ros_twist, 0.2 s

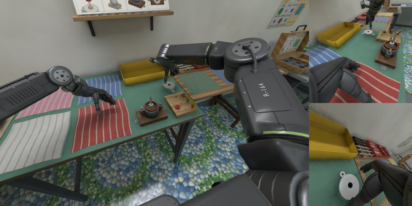R 664 -318 79, -1 0 -100, 62 -79 -1, 81, tips 12 -11 103, 20 88 105, 5 90 105, -8 34 55, -18 33 50. L 536 50 84, -52 -23 -83, -72 63 28, 81, tips 13 10 103, 18 -89 104, 3 -90 105, -11 -90 102, -24 -88 86. Base. Head -20 45. Camera 131 -28 468, 66 -24 -71, -34 -94 0

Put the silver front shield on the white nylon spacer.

right_twist: {linear: {x: 0.011, y: -0.010, z: -0.022}, angular: {x: 0.00, y: -0.01, z: -0.05}}
right_gripper: {position: 0.081}
right_thumb: {thumb_x: 0.000, thumb_y: 0.000, thumb_z: 0.000}
right_index: {index_x: 0.000, index_y: 0.000, index_z: 0.000}
right_middle: {middle_x: 0.000, middle_y: 0.000, middle_z: 0.000}
right_ring: {ring_x: 0.000, ring_y: 0.000, ring_z: 0.000}
right_little: {little_x: 0.000, little_y: 0.000, little_z: 0.000}
left_twist: {linear: {x: 0.000, y: 0.000, z: 0.000}, angular: {x: 0.00, y: 0.00, z: 0.00}}
left_gripper: {position: 0.081}
left_thumb: {thumb_x: 0.000, thumb_y: 0.000, thumb_z: 0.000}
left_index: {index_x: 0.000, index_y: 0.000, index_z: 0.000}
left_middle: {middle_x: 0.000, middle_y: 0.000, middle_z: 0.000}
left_ring: {ring_x: 0.000, ring_y: 0.000, ring_z: 0.000}
left_little: {little_x: 0.000, little_y: 0.000, little_z: 0.000}
cmd_vel: {linear: {x: 0.000, y: 0.000}, angular: {z: 0.00}}
head: {pan: 0.00, tilt: 0.00}
